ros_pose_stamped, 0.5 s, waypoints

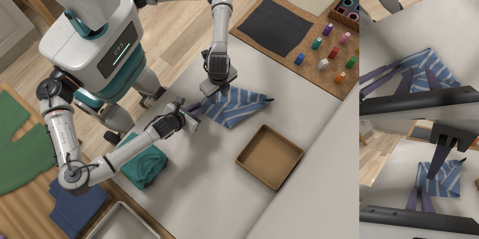R 442 31 18, 9 71 -70, 99 -14 -1, 13. L 488 95 45, 1 4 -100, 38 92 4, 40. Base. Camera 692 -330 1065, -26 25 -93, 85 52 -10
right_pose: {position: {x: 0.4417, y: 0.0314, z: 0.0183}, orientation: {x: -0.696, y: -0.605, z: -0.289, w: 0.256}}
right_gripper: {position: 0.0126}
left_pose: {position: {x: 0.4883, y: 0.0946, z: 0.0455}, orientation: {x: 0.194, y: 0.981, z: 0.019, w: 0.003}}
left_gripper: {position: 0.0400}
base: {forward: 0.0000, left: 0.0000, turn_left: 0.000}

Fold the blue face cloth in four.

right_pose: {position: {x: 0.4492, y: 0.0293, z: 0.0154}, orientation: {x: -0.699, y: -0.604, z: -0.287, w: 0.254}}
right_gripper: {position: 0.0021}
left_pose: {position: {x: 0.4891, y: 0.0949, z: 0.0284}, orientation: {x: 0.194, y: 0.981, z: 0.019, w: 0.003}}
base: {forward: -0.0001, left: 0.0000, turn_left: 0.000}
